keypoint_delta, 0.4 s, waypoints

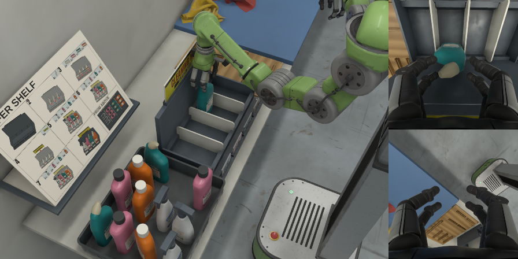R 560 1099 1460, 0 100 0, 33 0 -95, 50, tips 18 -33 146, 18 33 147, -18 33 147, -18 -33 146. L 38 1119 1083, 0 100 1, -44 1 -90, 60, tips 18 37 147, 18 -38 147, -18 -38 147, -18 37 147. Base. Camera 1311, 0 79 61, 100 0 0

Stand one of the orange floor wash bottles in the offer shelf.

R500500500499500504502500495t500500500i500500500m500500500r500500500 L496443491497501495501501503t500501500i500500500m500499500r500501500 B500500500
